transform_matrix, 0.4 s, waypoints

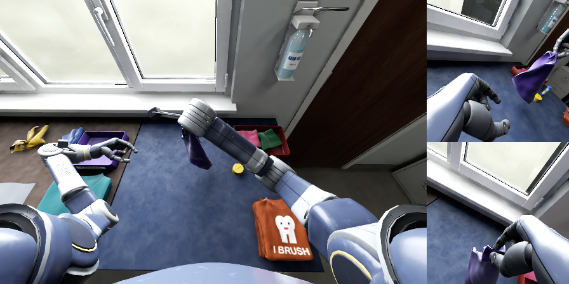R 478 99 315, 7 23 -97, 100 0 7, 0, tips 16 40 123, 17 56 124, 7 45 63, -10 43 56, -22 42 51. L 429 344 206, -27 -84 -46, -95 31 0, 19, tips 15 -23 124, 15 -71 126, 6 -43 74, -10 -40 66, -21 -39 60. Base. Head 0 54. Camera 106 2 754, 58 0 -81, 0 -100 0
right matrix: -0.014 0.998 0.067 0.478 0.974 -0.002 0.228 0.099 0.227 0.069 -0.971 0.315; gripper: 0.000; thumb: 0.016 0.040 0.123; index: 0.017 0.056 0.124; middle: 0.007 0.045 0.063; ring: -0.010 0.043 0.056; little: -0.022 0.042 0.051
left matrix: -0.140 -0.951 -0.275 0.429 -0.443 0.308 -0.842 0.344 0.886 0.004 -0.464 0.206; gripper: 0.019; thumb: 0.015 -0.023 0.124; index: 0.015 -0.071 0.126; middle: 0.006 -0.043 0.074; ring: -0.010 -0.040 0.066; little: -0.021 -0.039 0.060
base: 0.000 0.000 0.000
head: 0.000 0.948

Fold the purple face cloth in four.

right matrix: -0.025 0.997 0.075 0.481 0.970 0.006 0.243 0.062 0.242 0.079 -0.967 0.351; thumb: 0.021 0.076 0.101; index: 0.024 0.020 0.101; ring: -0.010 0.044 0.056; little: -0.021 0.042 0.051
left matrix: -0.135 -0.954 -0.268 0.422 -0.435 0.300 -0.849 0.326 0.890 0.002 -0.456 0.202; little: -0.021 -0.039 0.059
